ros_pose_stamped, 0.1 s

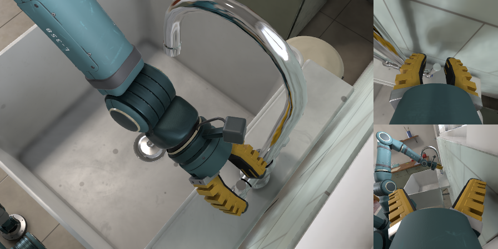R 460 -89 657, 2 100 -7, 99 -3 -11, 87. L 488 528 440, 83 14 -54, 16 -99 0, 38. Camera 509 352 975, -25 33 -91, 77 64 3
right_pose: {position: {x: 0.4596, y: -0.0889, z: 0.6572}, orientation: {x: -0.549, y: -0.483, z: -0.460, w: 0.503}}
right_gripper: {position: 0.0870}
left_pose: {position: {x: 0.4875, y: 0.5279, z: 0.4401}, orientation: {x: -0.876, y: -0.071, z: -0.476, w: 0.039}}
left_gripper: {position: 0.0379}

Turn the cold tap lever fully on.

left_pose: {position: {x: 0.4875, y: 0.5278, z: 0.4400}, orientation: {x: -0.875, y: -0.071, z: -0.476, w: 0.040}}
left_gripper: {position: 0.0001}
